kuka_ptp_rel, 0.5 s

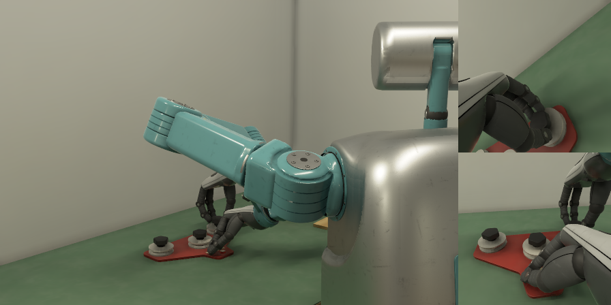R joints 82 -19 -92 73 27 -53 115, 457 314 18, -7 66 -75, 99 12 1, 0, tips 18 42 124, 17 51 125, 6 45 63. L joints 120 39 -120 100 64 -79 108, 594 275 42, 0 0 -100, -73 -69 0, 24, tips 16 -27 124, 24 -66 125, 6 -67 125. Torso joints 224. Base. Camera -842 562 550, 95 -21 -23, -22 -98 -1

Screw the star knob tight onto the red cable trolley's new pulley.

R: PTP_REL {A1 -0.05, A2 0.08, A3 -0.02, A4 0.06, A5 -0.04, A6 0.05, A7 0.03}
L: PTP_REL {A1 1.71, A2 13.49, A3 -2.02, A4 0.53, A5 10.55, A6 33.75, A7 -61.22}
L: GRIP(9.6)
